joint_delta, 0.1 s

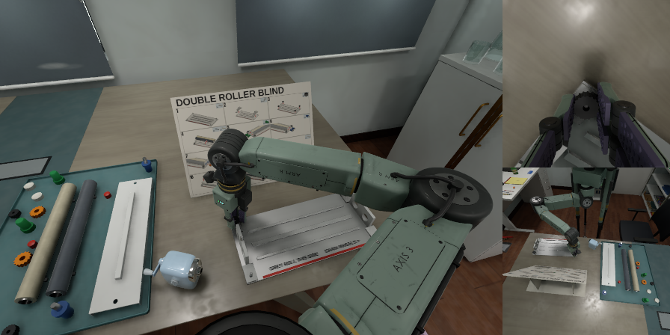R joints 55 93 -92 127 -89 87 16, 606 59 783, 0 0 -100, 84 -55 0, 22. Torso joints 615. Base. Head 2 45. Camera 237 3 1347, 71 2 -70, 3 -100 0

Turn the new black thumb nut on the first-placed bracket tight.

R500506497500503494805494 B500500500 E501500
